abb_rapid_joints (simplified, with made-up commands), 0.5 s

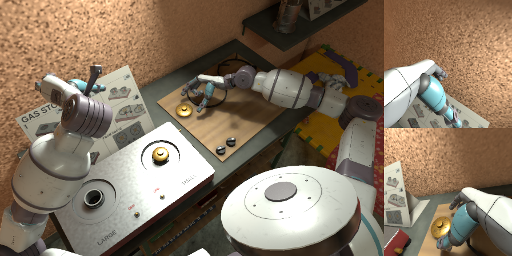R joints 115 58 -83 99 -73 33 -145, 819 -138 57, -13 75 -65, 98 18 0, 65, tips 22 0 153, 21 116 154, 8 55 93. L joints 113 52 -33 124 42 -106 109, 738 280 412, 70 -38 -61, -55 -83 -11, 119, tips 21 13 152, 30 -130 154, 6 -130 154. Torso joints 292. Camera 64 254 1013, 52 -27 -81, -44 -90 2
T_ROB_R: MoveAbsJ [114.8,57.7,-83.0,98.6,-72.7,32.9,-145.2], v10, fine, tool0;
T_ROB_R: g_MoveTo 64.5;
T_ROB_R: Set_thumb [21.6,0.1,153.2];
T_ROB_R: Set_index [21.1,115.5,154.5];
T_ROB_R: Set_middle [8.4,54.5,92.8];
T_ROB_L: MoveAbsJ [112.5,51.5,-32.5,123.8,41.9,-106.5,109.3], v10, fine, tool0;
T_ROB_L: g_MoveTo 119.0;
T_ROB_L: Set_thumb [21.4,13.5,151.9];
T_ROB_L: Set_index [29.9,-129.6,153.6];
T_ROB_L: Set_middle [5.8,-130.1,154.5];
Set_torso [291.5];

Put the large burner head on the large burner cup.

T_ROB_R: MoveAbsJ [114.0,55.5,-85.2,100.3,-78.7,29.7,-139.1], v100, fine, tool0;
T_ROB_R: g_MoveTo 55.5;
T_ROB_R: Set_thumb [21.6,6.1,153.2];
T_ROB_R: Set_index [21.1,109.8,154.5];
T_ROB_R: Set_middle [8.4,54.3,92.5];
T_ROB_L: MoveAbsJ [112.6,51.5,-32.6,123.8,41.9,-106.6,109.4], v10, fine, tool0;
